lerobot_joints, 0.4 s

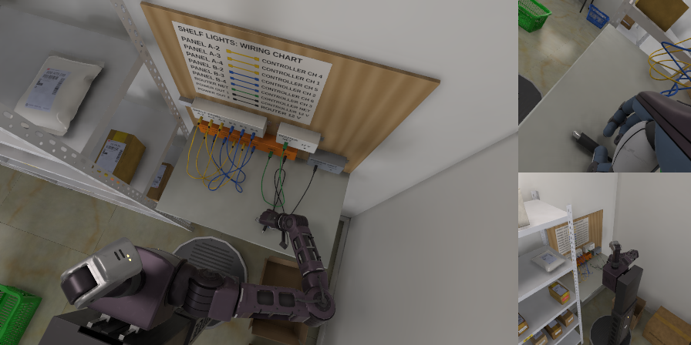R joints 25 77 -51 110 107 -54 -68, 334 -259 867, -7 1 -100, 15 99 0, 6, tips 15 27 89, 15 53 90, 5 37 62, -8 34 55, -18 33 49. Torso joints 705. Base. Camera 170 -274 1977, 31 10 -94, 31 -95 1
{"j1.pos": 24.6, "j2.pos": 77.5, "j3.pos": -51.2, "j4.pos": 109.7, "j5.pos": 107.2, "j6.pos": -53.7, "j7.pos": -67.6, "grip.pos": 7, "thumb_x.pos": 14.9, "thumb_y.pos": 26.9, "thumb_z.pos": 89.1, "index_x.pos": 15.2, "index_y.pos": 53.4, "index_z.pos": 90.0, "middle_x.pos": 5.2, "middle_y.pos": 36.7, "middle_z.pos": 61.6, "ring_x.pos": -8.2, "ring_y.pos": 34.1, "ring_z.pos": 54.9, "little_x.pos": -17.8, "little_y.pos": 33.0, "little_z.pos": 49.3, "t1.pos": 705.0, "forward.pos": 0.0, "left.pos": 0.0, "turn_left.pos": 0.0}

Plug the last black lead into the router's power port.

{"j1.pos": 22.6, "j2.pos": 76.3, "j3.pos": -52.1, "j4.pos": 108.1, "j5.pos": 106.5, "j6.pos": -51.6, "j7.pos": -69.3, "grip.pos": 9, "thumb_x.pos": 14.1, "thumb_y.pos": 24.9, "thumb_z.pos": 90.1, "index_x.pos": 14.5, "index_y.pos": 54.8, "index_z.pos": 91.1, "middle_x.pos": 5.3, "middle_y.pos": 36.5, "middle_z.pos": 62.2, "ring_x.pos": -8.2, "ring_y.pos": 33.8, "ring_z.pos": 55.4, "little_x.pos": -18.0, "little_y.pos": 32.5, "little_z.pos": 49.5, "t1.pos": 705.0, "forward.pos": 0.1, "left.pos": 0.0, "turn_left.pos": 0.0}
